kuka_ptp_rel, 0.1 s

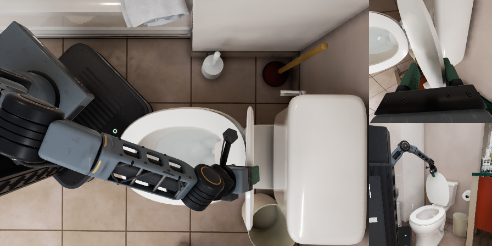R joints 67 32 86 27 33 46, 336 -543 879, 43 -38 -82, 60 -56 57, 52. Torso joints 349. Camera 333 -364 1730, -2 1 -100, 71 -70 -2

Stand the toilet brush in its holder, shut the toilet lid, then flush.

PTP_REL {A1 1.22, A2 -3.03, A3 5.61, A4 3.16, A5 -1.19, A6 -5.01}
